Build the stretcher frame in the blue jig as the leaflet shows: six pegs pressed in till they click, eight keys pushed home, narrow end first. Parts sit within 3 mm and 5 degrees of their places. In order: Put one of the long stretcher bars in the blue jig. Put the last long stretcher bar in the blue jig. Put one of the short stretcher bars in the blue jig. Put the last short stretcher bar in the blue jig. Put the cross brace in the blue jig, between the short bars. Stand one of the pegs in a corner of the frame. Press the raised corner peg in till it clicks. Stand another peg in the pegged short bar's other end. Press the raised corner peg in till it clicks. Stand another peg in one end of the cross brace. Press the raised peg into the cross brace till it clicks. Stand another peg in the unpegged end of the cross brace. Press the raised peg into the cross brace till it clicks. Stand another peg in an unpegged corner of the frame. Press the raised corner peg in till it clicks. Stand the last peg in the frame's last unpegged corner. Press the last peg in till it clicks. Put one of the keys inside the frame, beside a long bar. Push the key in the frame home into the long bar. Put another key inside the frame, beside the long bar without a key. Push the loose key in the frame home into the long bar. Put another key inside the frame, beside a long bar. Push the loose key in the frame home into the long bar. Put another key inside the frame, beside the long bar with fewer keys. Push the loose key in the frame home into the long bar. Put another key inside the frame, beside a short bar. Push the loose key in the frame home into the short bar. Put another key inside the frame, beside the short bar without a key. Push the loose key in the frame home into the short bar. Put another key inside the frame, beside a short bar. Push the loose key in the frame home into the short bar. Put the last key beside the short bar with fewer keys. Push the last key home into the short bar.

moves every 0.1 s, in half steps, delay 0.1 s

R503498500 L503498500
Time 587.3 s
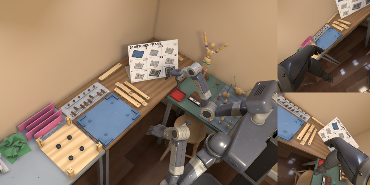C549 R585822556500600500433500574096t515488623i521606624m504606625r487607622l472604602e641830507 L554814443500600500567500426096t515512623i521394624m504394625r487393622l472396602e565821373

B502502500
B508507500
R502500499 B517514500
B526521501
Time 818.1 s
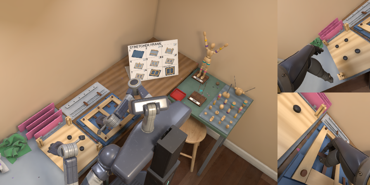C549 R469886501507599507424501565005t515532624i516558625m507545563r489542556l478541551e524829549 L421840427500600500576500435096t515512623i521394624m504394625r487393622l472396602e441847359

R504506501476500521500
R502502499484500515500
hold
hold
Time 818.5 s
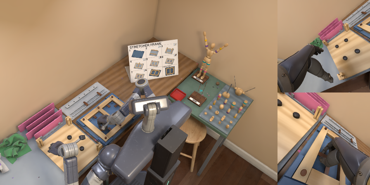C549 R469887501494600492424501565005t515532624i516558625m507545563r489542556l478541551e536833553 L422840427500600500576500435096t515512623i521394624m504394625r487393622l472396602e441847359

hold
R502500499t502512497i502488496
R504498501t501504499i501496499
R504498501500500500500t500499500i500501500
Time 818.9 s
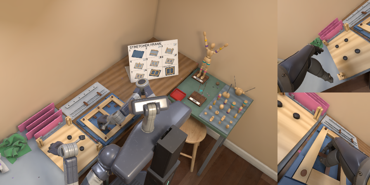C549 R469887501494599492424501565005t515532624i516558625m507545563r489542556l478541551e536833553 L421840427500600500576500435096t515512623i521394624m504394625r487393622l472396602e441847359

R502498500t500498500i500502500
Rt500497500i499503500
Rt500496500i499503500
Rt500497500i499503500r500500501
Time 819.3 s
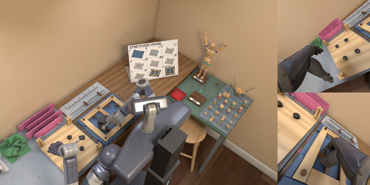C549 R469887501494599492424501565008t515530624i516561626m507545563r489542556l478541551e537833553 L421840427500600500576500435096t515512623i521394624m504394625r487393622l472396602e441847359

R502498500t500499500i500504500m500501503r501498503l501498503
R502494500m500498507r500498506l501498506
R504486501m499498508r500499504
R505476503m499499505r500500503l500500502
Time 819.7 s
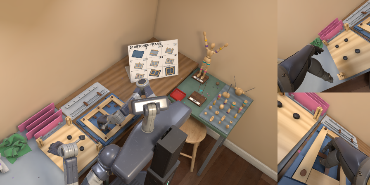C549 R469886501494599492424501565013t515527624i515566626m507545566r490541559l478540554e537833553 L421840427500600500576500435096t515512623i521394624m504394625r487393622l472396602e441847359

R510468509498500500500m500501503r500500502l500500502
R519474515489500493500m500500502r500500502e532482512
R527486517483502485500m500500502r500500502l501499502
R527492515478502482500m500500502r500500502l501500502
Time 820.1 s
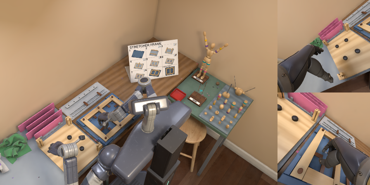C549 R471881503496599489424505565013t515527624i515567626m506544572r490541563l478539557e540830555 L421840427500600500576500435096t515512623i521394624m504394625r487393622l472396602e441847359

R522498510476500480500m500500502r500500502
R521504505476500480500r500500502
R520506503478502482500
R512504503486502488500e512502501
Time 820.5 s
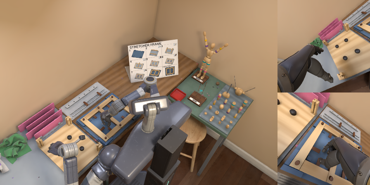C549 R476880505509596474426524563013t515527624i515567626m506544574r490541565l479539559e548830557 L421840427500600500576500435096t515512623i521394624m504394625r487393622l472396602e441847359

Re503494503
hold
hold
R502514499
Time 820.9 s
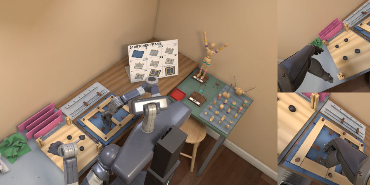C549 R478881505515593466429535561012t515527624i515567626m506544574r490541566l479539559e550830557 L421840427500600500576500435096t515512623i521394624m504394625r487393622l472396602e441847359

R501528496
R496522493
R491508487
R489500485
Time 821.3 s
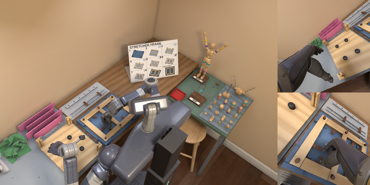C549 R478885504515593466429534561012t515527624i515567626m506544574r490541566l479539559e549832556 L421840427500600500576500435096t515512623i521394624m504394625r487393622l472396602e441847359

R489498485
R488498481
R487498478500498502500
R490498483
